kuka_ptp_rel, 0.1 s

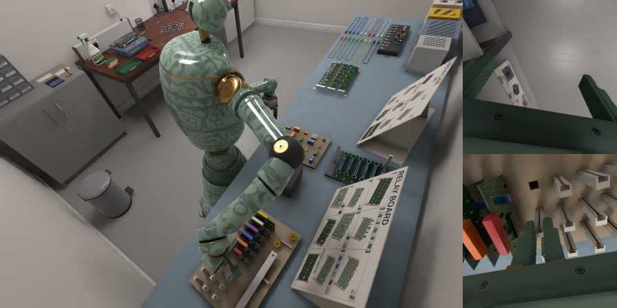R joints 134 85 75 87 62 82 -131, -203 -621 903, 0 0 -100, -90 -43 0, 11. L joints 14 -3 -23 91 42 -122 65, 398 105 706, 0 0 -100, 0 100 0, 110. Torso joints 327. Base. Camera -166 -869 1697, 16 62 -77, 89 -42 -15

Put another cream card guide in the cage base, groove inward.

R: PTP_REL {A1 -0.32, A2 -0.34, A3 -0.46, A4 0.31, A5 -0.37, A6 0.98, A7 -0.40}
R: GRIP(6.1)
